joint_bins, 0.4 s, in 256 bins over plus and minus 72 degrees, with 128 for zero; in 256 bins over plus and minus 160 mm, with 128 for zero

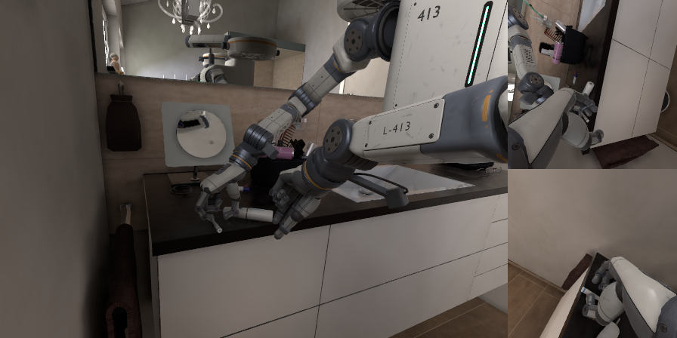R joints -15 63 -22 113 22 -35 52, 364 -263 23, 4 14 -99, 100 1 4, 11, tips 17 28 106, 17 66 108, 6 43 74, -10 40 66, -22 39 60. L joints 65 22 -109 111 43 -30 -25, 286 -113 71, 41 -26 -87, 53 85 0, 36, tips 15 -22 124, 24 -73 125, 7 -72 125, -10 -40 66, -22 -39 60. Torso joints 723. Camera 529 270 293, -41 -88 -25, -91 41 6

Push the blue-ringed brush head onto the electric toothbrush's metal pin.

129 127 127 127 128 129 127 30 128 128 128 128 128 128 128 128 128 128 128 128 128 128 128 128 128 127 127 129 129 127 94 128 128 128 128 128 128 128 128 128 128 128 128 128 128 128 128
